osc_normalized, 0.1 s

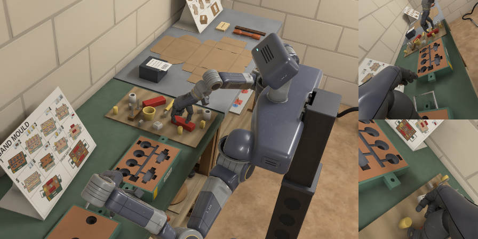R 425 -170 944, 0 0 -100, 92 39 0, 20, tips 15 22 124, 15 71 125, 6 44 74, -10 40 66, -21 39 59. L 391 422 1063, 6 -16 -98, -34 92 -17, 96, tips 15 12 123, 21 -106 124, 4 -106 125, -13 -107 122, -28 -104 102. Base. Camera -111 1221 2109, 29 -74 -61, -91 -41 7

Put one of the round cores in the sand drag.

[0.000, -0.001, -0.021, 0.000, 0.000, 0.000, 0.57, 0.000, 0.000, 0.000, 0.000, 0.000, 0.000, 0.000, 0.000, 0.000, 0.000, 0.000, 0.000, 0.000, 0.000, 0.000, 0.000, 0.000, 0.000, 0.000, 0.000, 0.000, -1.00, 0.000, 0.000, 0.000, 0.000, 0.000, 0.000, 0.000, 0.000, 0.000, 0.000, 0.000, 0.000, 0.000, 0.000, 0.000, 0.000, 0.000, 0.000]
